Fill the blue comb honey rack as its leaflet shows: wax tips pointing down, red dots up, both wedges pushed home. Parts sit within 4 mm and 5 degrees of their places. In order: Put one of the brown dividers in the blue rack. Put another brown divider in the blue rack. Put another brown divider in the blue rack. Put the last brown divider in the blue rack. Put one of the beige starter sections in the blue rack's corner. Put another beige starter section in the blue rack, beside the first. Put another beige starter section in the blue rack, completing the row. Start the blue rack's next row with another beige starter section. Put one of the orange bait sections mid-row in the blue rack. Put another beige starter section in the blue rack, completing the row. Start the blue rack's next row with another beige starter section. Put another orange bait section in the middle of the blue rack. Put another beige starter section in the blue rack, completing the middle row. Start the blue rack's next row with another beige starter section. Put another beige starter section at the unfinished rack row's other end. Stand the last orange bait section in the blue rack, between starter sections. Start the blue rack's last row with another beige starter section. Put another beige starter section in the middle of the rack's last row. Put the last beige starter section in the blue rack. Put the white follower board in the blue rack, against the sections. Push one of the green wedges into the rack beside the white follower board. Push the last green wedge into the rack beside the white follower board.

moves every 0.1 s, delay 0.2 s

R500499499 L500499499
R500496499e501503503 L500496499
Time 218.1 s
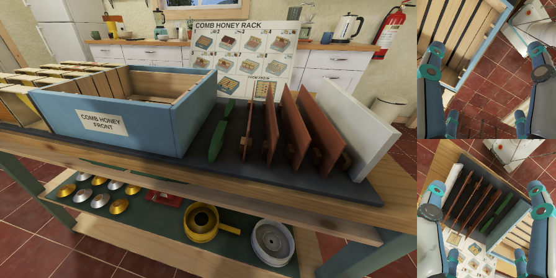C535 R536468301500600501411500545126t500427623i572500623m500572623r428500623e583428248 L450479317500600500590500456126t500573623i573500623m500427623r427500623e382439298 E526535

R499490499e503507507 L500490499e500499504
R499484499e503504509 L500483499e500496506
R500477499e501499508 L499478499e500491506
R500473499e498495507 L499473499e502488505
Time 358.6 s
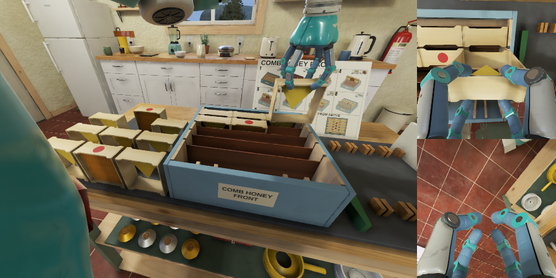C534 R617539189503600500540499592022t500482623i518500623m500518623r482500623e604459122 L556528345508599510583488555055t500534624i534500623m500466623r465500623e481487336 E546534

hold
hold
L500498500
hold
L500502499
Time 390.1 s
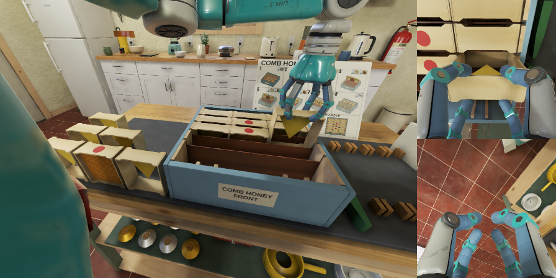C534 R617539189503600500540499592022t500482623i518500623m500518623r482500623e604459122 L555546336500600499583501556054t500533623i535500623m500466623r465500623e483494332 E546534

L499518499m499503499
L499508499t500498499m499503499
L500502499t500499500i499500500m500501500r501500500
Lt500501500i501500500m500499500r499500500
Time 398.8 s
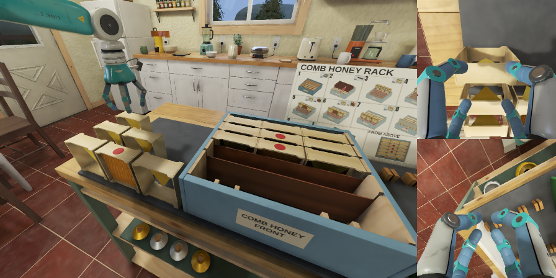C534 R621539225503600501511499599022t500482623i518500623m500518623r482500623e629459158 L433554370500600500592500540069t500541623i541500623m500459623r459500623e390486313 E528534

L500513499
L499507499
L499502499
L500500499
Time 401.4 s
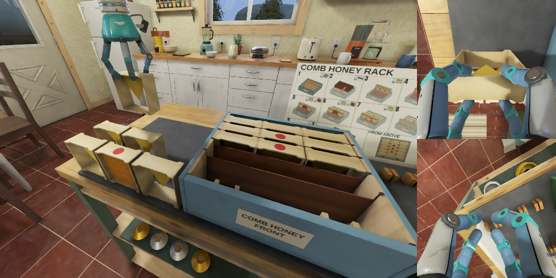C534 R621539225503600501511499599022t500482623i518500623m500518623r482500623e630459158 L451524358501600502592498540055t500534623i534500623m500466623r465500623e392475316 E528534

L542498472501500499500
L543498471501500499500
L543499471502500499500
L542499471
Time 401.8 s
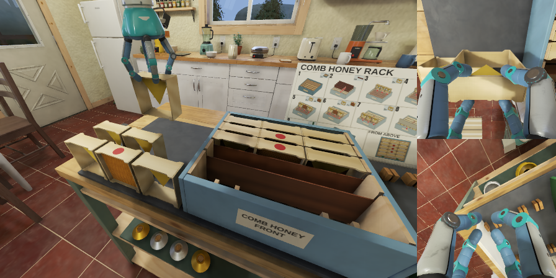C534 R621539225503600501511499599022t500482623i518500623m500518623r482500623e630459158 L470524345502600505592496540055t500534623i534500623m500466623r465500623e403478321 E528534

L542498471501500499500
L542498472502500499500
L542499471502501499500
L541499472502501499500
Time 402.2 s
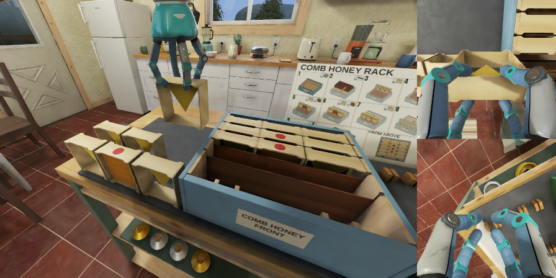C534 R621539225503600501511499599022t500482623i518500623m500518623r482500623e630459158 L489524333503600508592494540055t500534623i534500623m500466623r465500623e419482325 E528534

L540499473501500499500
L533500477501500499500
L524502483501500499500
L513507490
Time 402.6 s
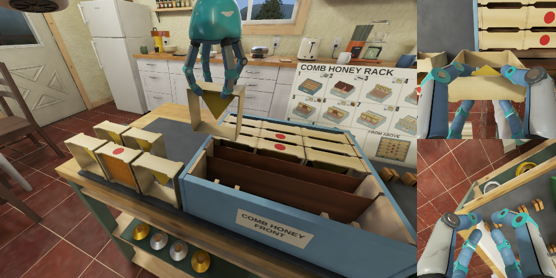C534 R621539225503600501511499599022t500482623i518500623m500518623r482500623e629459158 L507524321504599510592493539055t500534623i534500623m500466623r465500623e436484327 E528534

L506510495
L502506498
L500501499
hold
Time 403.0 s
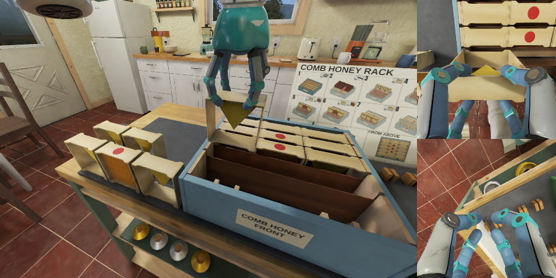C534 R621539225503600501511499599022t500482623i518500623m500518623r482500623e630459158 L513527317505599511592492539055t500534623i534500623m500466623r465500623e441486326 E528534

L499499499
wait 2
L500502499500499500500
L499506498500499501500
L499508498
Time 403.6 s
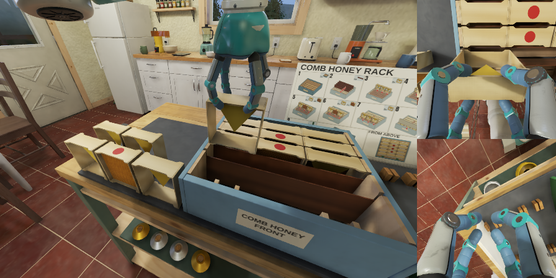C534 R621539225503600501511499599022t500482623i518500623m500518623r482500623e629459158 L513528317505599511591492539055t500534623i534500623m500466623r465500623e440486326 E528534

L500509499
L500510501
L499511502
L497511501
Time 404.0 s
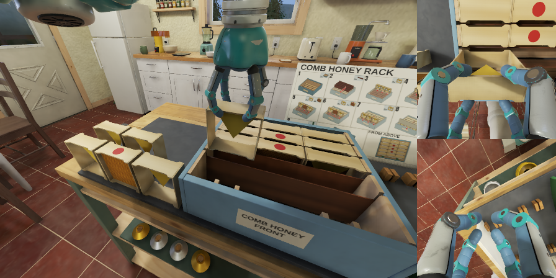C534 R621539225503600501511499599022t500482623i518500623m500518623r482500623e629459158 L513533317504599511591492540055t500534623i534500623m500466623r465500623e440488326 E528534

L497509500
L498504499499500500500
L499501499498500501500
L501502503495500502500
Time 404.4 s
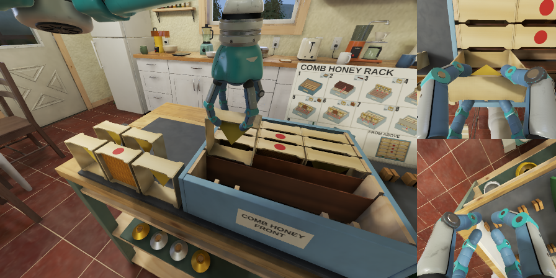C534 R621539225503600501511499599022t500482623i518500623m500518623r482500623e630459158 L512537318503599510592493540055t500534623i534500623m500466623r465500623e439491325 E528534

L503504506493500503500
L502508506494500502500
L502513504496500501500
L501524502
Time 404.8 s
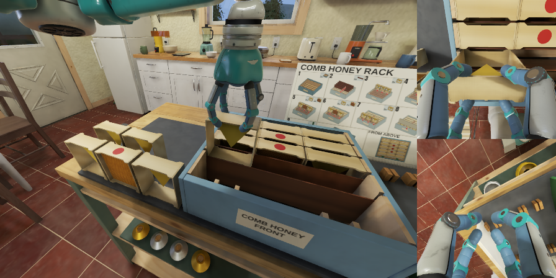C534 R621539225503600501511499599022t500482623i518500623m500518623r482500623e629459158 L513540320500600501592499540055t500534623i534500623m500466623r465500623e441492325 E528534

L500532501
L499533500500500500500
L500529499
L499520498
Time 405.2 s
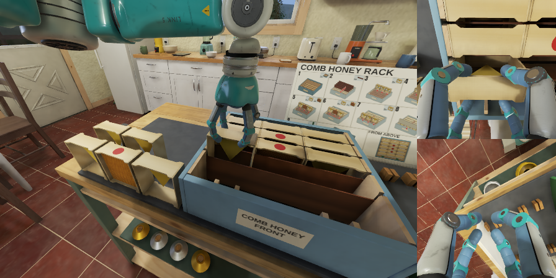C534 R621539225503600501511499599022t500482623i518500623m500518623r482500623e629459158 L513553321499600499592501540055t500534623i534500623m500466623r465500623e441498323 E528534

L499509499t500498500r502500500
Lt500499500i499500500m500501500r501500500
Lt500501500i501500500m500499500r499500500
Lt500502500i502500500m500497500r498500500
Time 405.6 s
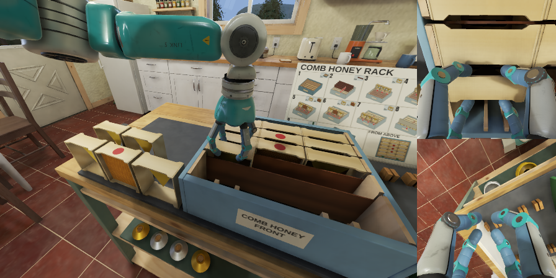C534 R621539225503600501511499599022t500482623i518500623m500518623r482500623e629459158 L513559321500600500592501540055t500534623i534500623m500466623r465500623e441501322 E528534

Lt500503500i503500500r497500500
Lt500502500i502500500r498500500
L500499499r500500499
Lr501500500
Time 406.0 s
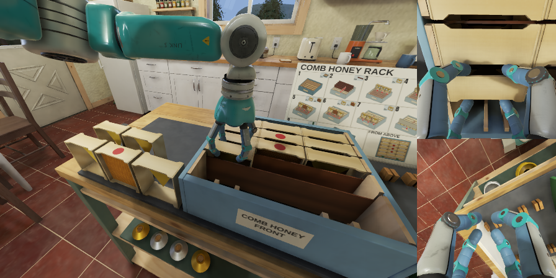C534 R621539225503600501511499599022t500482623i518500623m500518623r482500623e629459158 L513559320500600500592501540060t500537623i537500623m500463623r463500623e441501322 E528534

hold
hold
L500491499t500504500i504500500m500496500r496500500
L498482499
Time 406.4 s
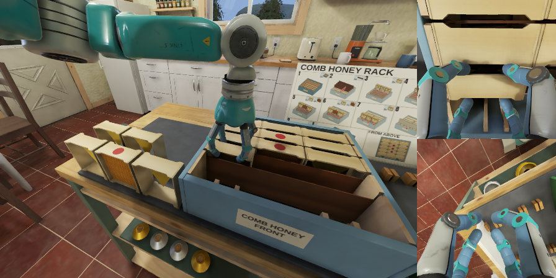C534 R621539225503600501511499599022t500482623i518500623m500518623r482500623e629459158 L513559320500600500592501540061t500537623i537500623m500463623r463500623e441501322 E528534

L487475500
L474473501
L462481500
L453493500
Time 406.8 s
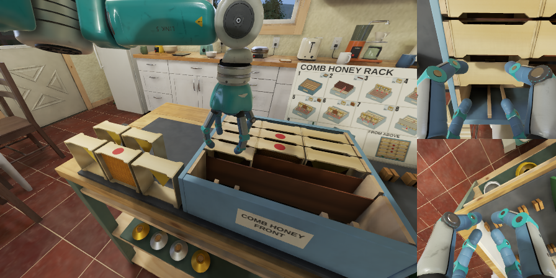C534 R621539225503600501511499599022t500482623i518500623m500518623r482500623e629459158 L507550320500600500592500540068t500541623i541500623m500459623r460500623e435496324 E528534

L450499500
L449499500
L450498500
L450499499
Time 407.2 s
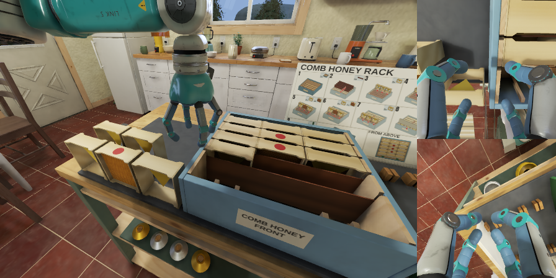C534 R621539225503600501511499599022t500482623i518500623m500518623r482500623e630459158 L486548321500600500592500540068t500541623i541500623m500459623r460500623e414493322 E528534

L449499499
L449499500
L450499500
L452500500
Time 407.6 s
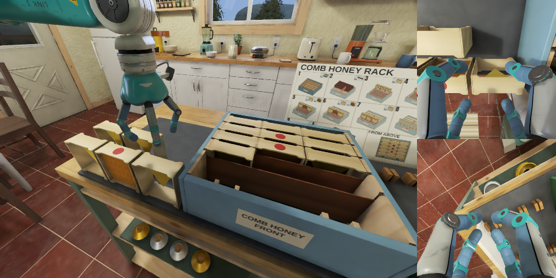C534 R621539225503600501511499599022t500482623i518500623m500518623r482500623e630459158 L463548321500600500592500540068t500541623i541500623m500459623r459500623e392485314 E528534

L461506500
L472512500500500499500
L484516500
L493515500
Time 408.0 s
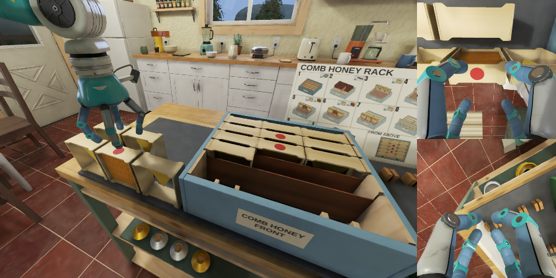C534 R621539225503600501511499599022t500482623i518500623m500518623r482500623e630459158 L446551321500600500592500540068t500541623i541500623m500459623r459500623e379477305 E528534

L498509500
hold
L500499499
hold
